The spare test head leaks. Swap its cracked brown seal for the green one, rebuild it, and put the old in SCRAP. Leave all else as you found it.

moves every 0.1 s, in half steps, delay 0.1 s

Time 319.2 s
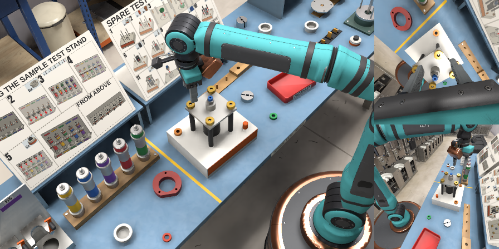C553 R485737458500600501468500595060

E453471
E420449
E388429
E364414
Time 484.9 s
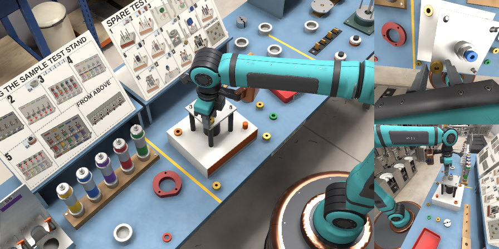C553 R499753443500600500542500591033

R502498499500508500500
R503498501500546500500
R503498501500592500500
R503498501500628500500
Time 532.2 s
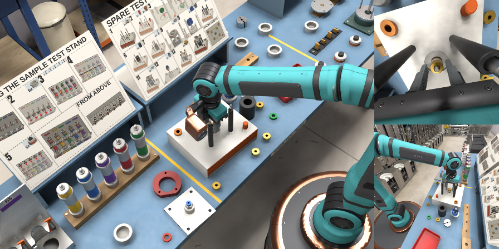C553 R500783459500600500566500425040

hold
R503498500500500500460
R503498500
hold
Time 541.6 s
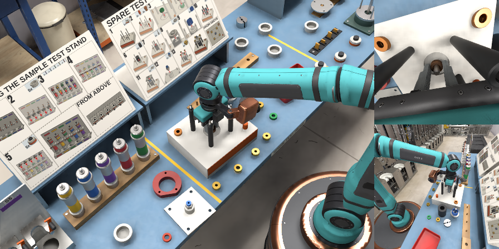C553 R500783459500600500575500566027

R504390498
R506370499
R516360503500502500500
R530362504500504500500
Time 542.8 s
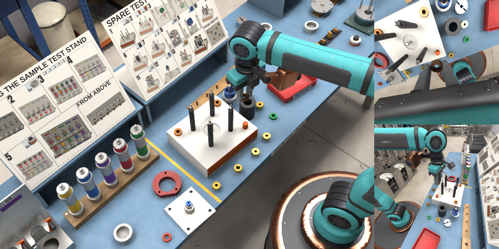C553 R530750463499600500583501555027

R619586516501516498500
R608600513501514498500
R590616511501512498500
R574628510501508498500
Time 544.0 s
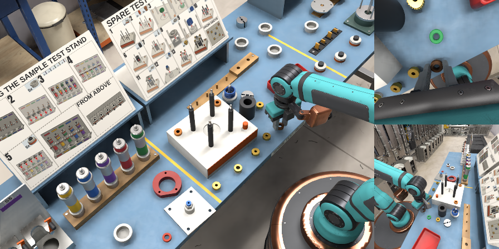C553 R560797467500600500590500544027

hold
hold
R500506500
R500512500
R500520500
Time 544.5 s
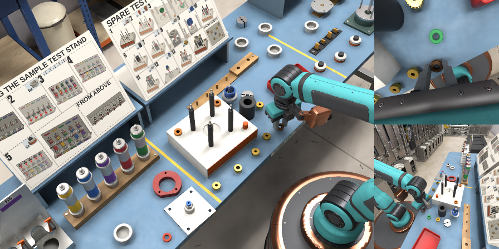C553 R560797467500600500590500544027

R501520498
R501514498
hold
hold
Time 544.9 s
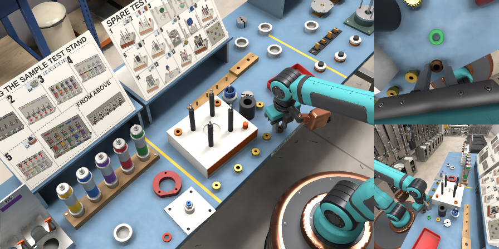C553 R560800467500600500590500544027

hold
R502500501500500500515
R502500501500500500511
hold
hold
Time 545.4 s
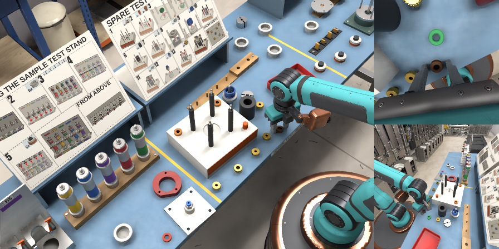C553 R560801467500600500590500544038

R501498498
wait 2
R502478501
R500460504
R494440526
R488434548
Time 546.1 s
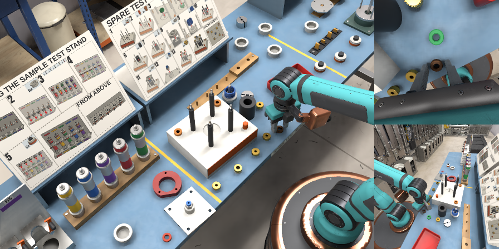C553 R560798467500600500590500544038

R483456569
R482484576
R485516562
R491532540
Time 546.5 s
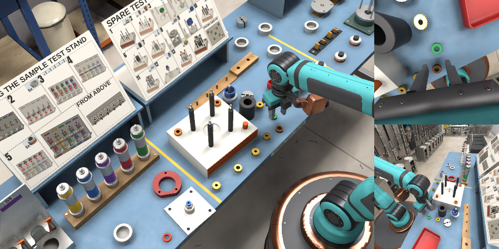C553 R558791476500600500590500544038

R496530516
hold
hold
hold
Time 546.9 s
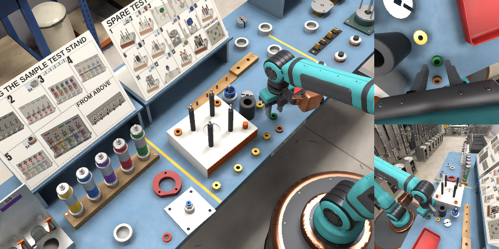C553 R556795481500600500590500544038

hold
R502510501
R504520502
R504526502
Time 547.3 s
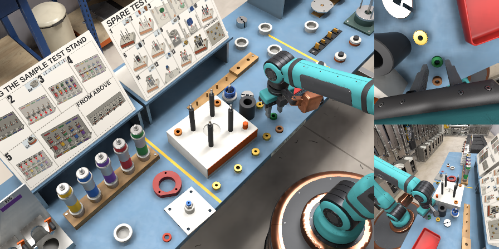C553 R556796481500600500590500544038

R502526501
hold
R501508498
hold
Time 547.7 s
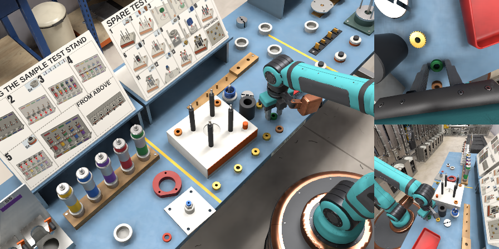C553 R556800481500600500590500544038

R503500499500500500462
hold
hold
hold
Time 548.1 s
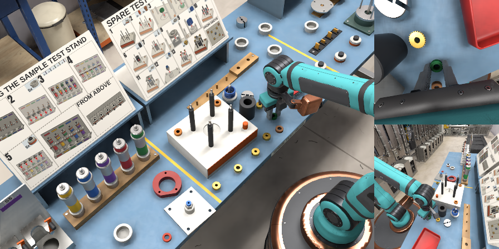C553 R556801481500600500590500544026

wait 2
R501476498
R499450497
R491414496
R482388491500498500500
R465374485500494500500
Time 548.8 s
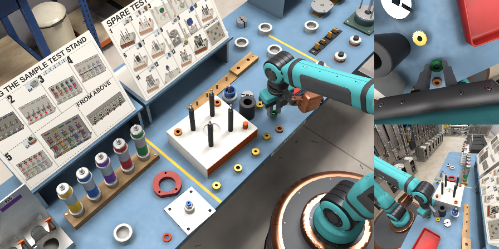C553 R556795481500600500590500544026

R450370478500492500500
R434376472500490500500
R419386466499490502500
R405398461499488502500
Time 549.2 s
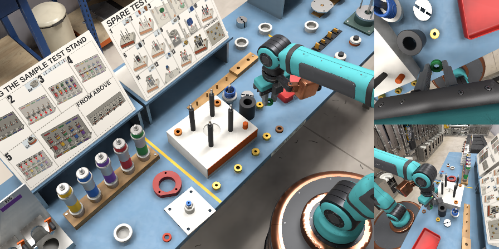C553 R549774478501600501588499547026

R398406458499486502500
R392410455499484502500
R391412453499484502500
R391414452499484502500
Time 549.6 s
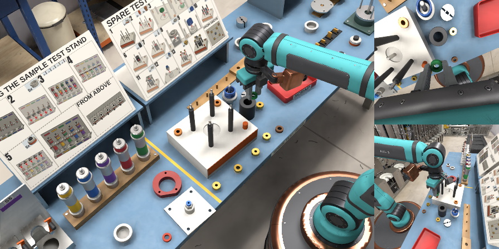C553 R533759472500600501585499553026

R390416453499486502500
R390420453497484501500
R391430454497484501500
R403466460499486502500
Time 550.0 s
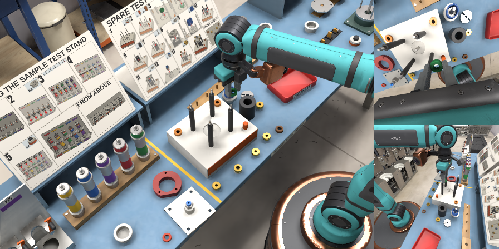C553 R516745465500600501580499560026

R420506465499490502500
R448540478
R471550488499496502500
R490540494
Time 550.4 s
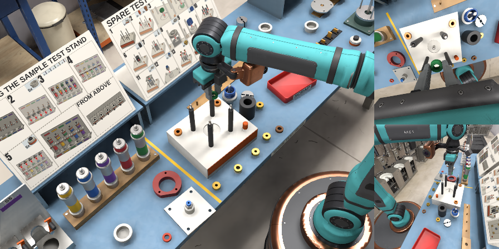C553 R502743459500600500576500565026

hold
hold
hold
hold
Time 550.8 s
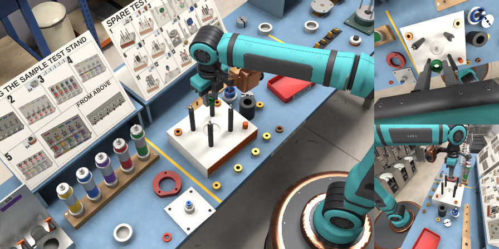C553 R500748459500600500575500566026

R500520500
R500544500
R500570500
R503586500
R503594500
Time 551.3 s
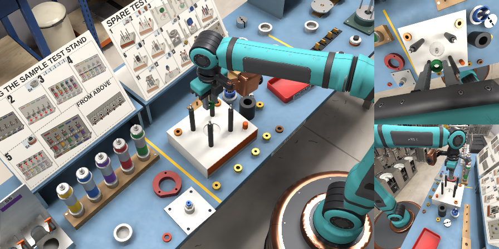C553 R500754459500600500575500566026

R503596500
R503584500
R503570500
R503548500
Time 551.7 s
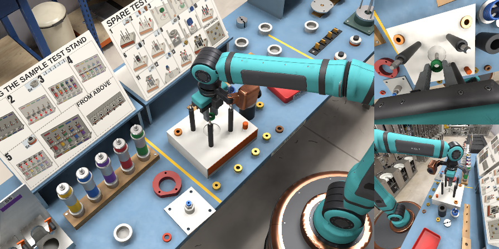C553 R500769459500600500575500566026

R501536499
R501532499
R501536499
R503544500
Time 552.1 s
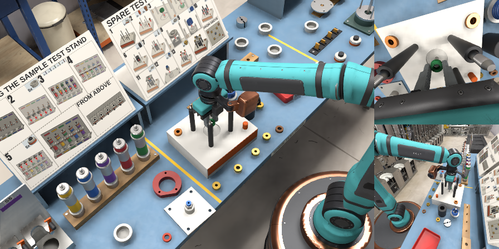C553 R500777459500600500575500566026

R500546500
R501536501
R501528501
R503516500
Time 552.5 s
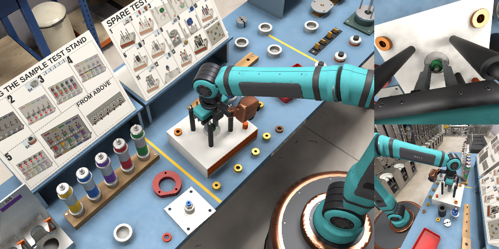C553 R500784459500600500575500566026

hold
hold
hold
R500500500501500498515
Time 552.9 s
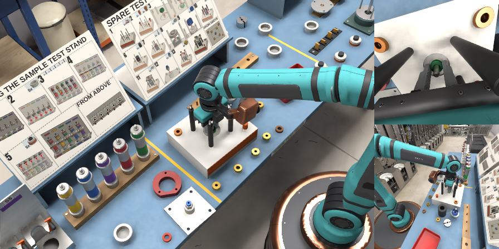C553 R500786459500600500575500566026

R500500500501500498512
hold
hold
hold
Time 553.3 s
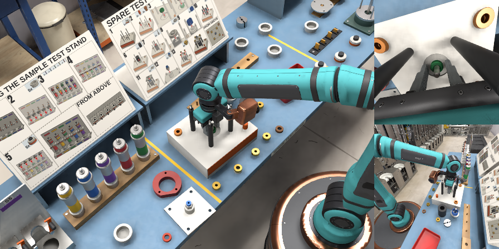C553 R500786459500600500575500566038

hold
R503476500
R503448500
R503408500
R501380499500500503505
R503360497
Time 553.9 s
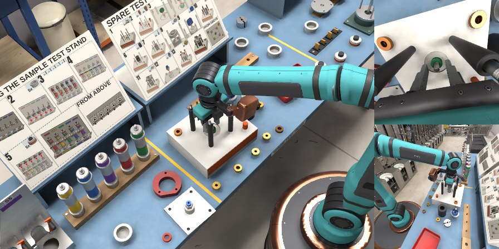C553 R500780459500600500575500566038

R507354492500500500497
R518362476
R530380454
R549422424500500500500
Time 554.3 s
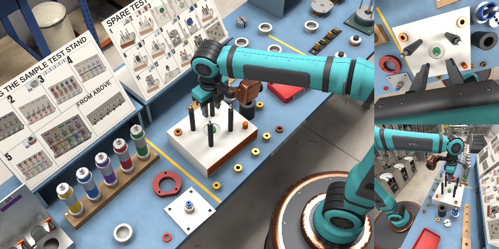C553 R501758458500600500575500566040

R565466400
R573514389
R573548389
R565580401
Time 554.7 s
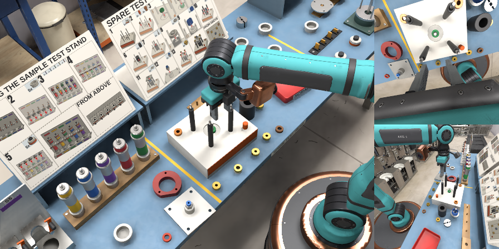C553 R510749444500600501576500566040

R554604415
R541624438
R530638458
R519642476
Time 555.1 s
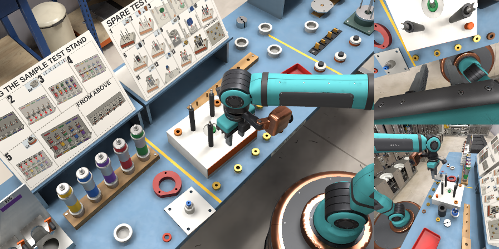C553 R519764430500600501576499566040

R510640488
R504620495
R503592500
R503554500
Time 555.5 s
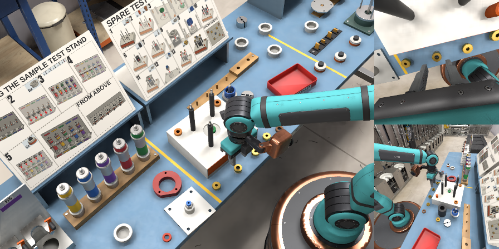C553 R520787427500600501575500566040

hold
hold
R501500498
hold
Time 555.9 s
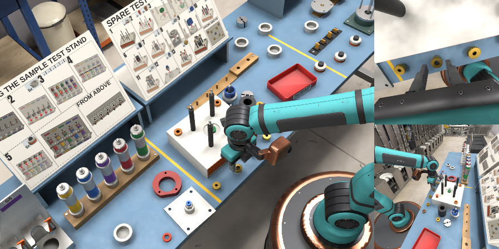C553 R521794427500600500575500566040

hold
R503518500
R503536500
R503546500
R501542498
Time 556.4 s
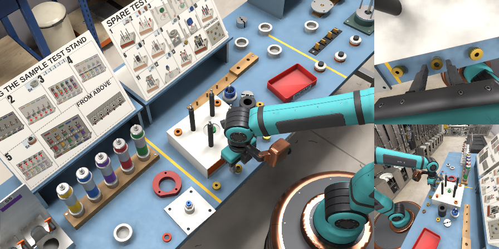C553 R521797427500600500575500566040

R501526498
hold
hold
R503500500500500500460
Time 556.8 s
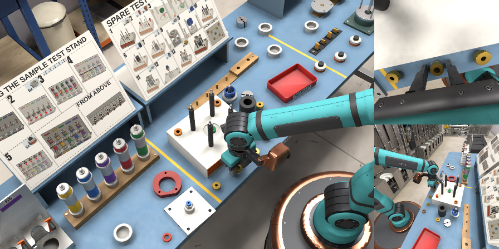C553 R521802427500600500575500566040

hold
hold
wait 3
R501474498
R501448498
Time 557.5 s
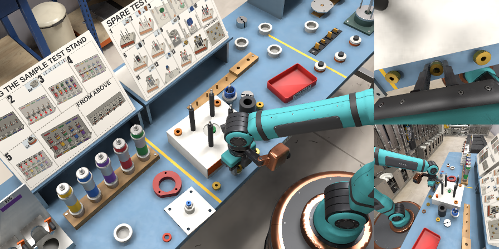C553 R521802427500600500575500566027

R501408498
R500378500
R500358500
R500350500
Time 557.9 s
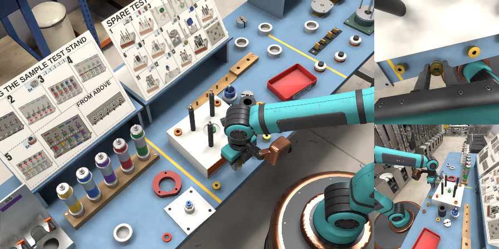C553 R521790427500600500575500566027

R500348503
R498350509
R482360530
R467376554
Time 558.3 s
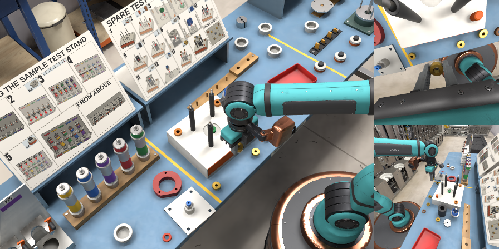C553 R520766427500600500575500566027

R447410583
R434442605
R424474617
R425492621
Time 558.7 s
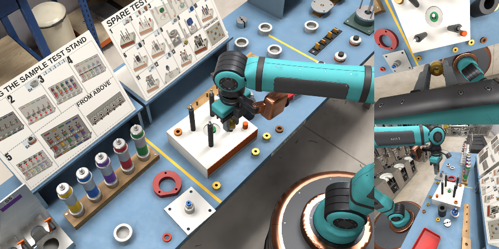C553 R513750438500600500575500566027

R434502605
R450504582
R470502552
hold
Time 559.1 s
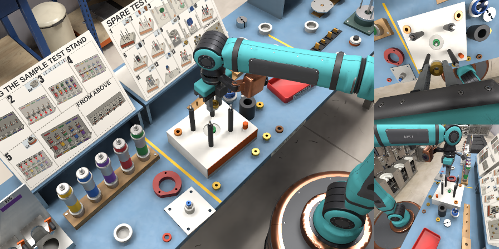C553 R502749455500600499575500566027

hold
hold
hold
R500518500
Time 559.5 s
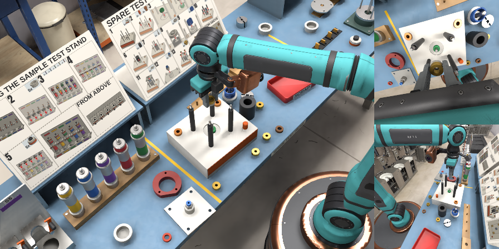C553 R500749459500600500575500566027

R500538500
R501562498
R503576500
R503586500
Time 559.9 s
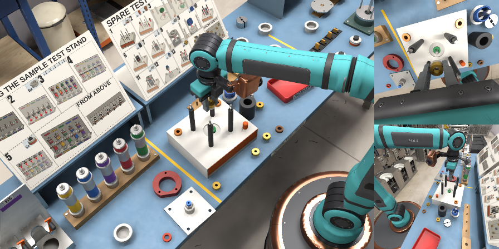C553 R500756459500600500575500566027

R503588500
R501584498
R501576498
R503558500
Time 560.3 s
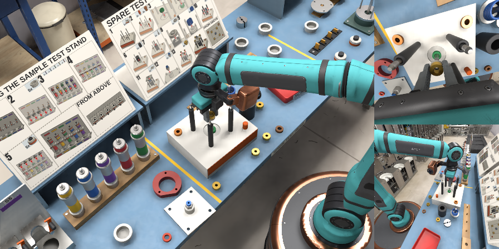C553 R500770459500600500575500566027

R503540500
R503528500
R503526500
R501530498
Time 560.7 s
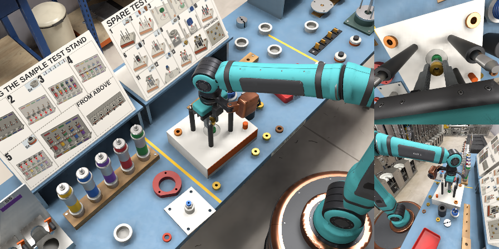C553 R500778459500600500575500566027

R501532498
R501528498
R503522500
R502514501
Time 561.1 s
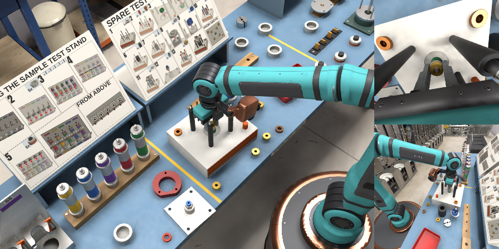C553 R500783459500600500575500566027

hold
hold
R501500498500500500514
R501500498500500500513
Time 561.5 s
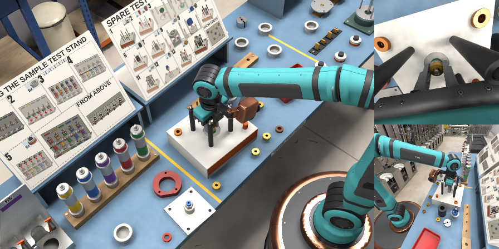C553 R500784459500600500575500566031

hold
hold
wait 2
R502476501
R503450503
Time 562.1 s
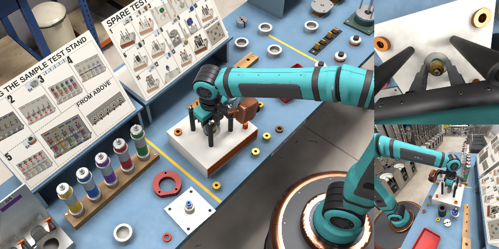C553 R500784459500600500575500566040

R512414508500506500500
R524392518500512500532
R549390538500526500500
R572404557500538500500
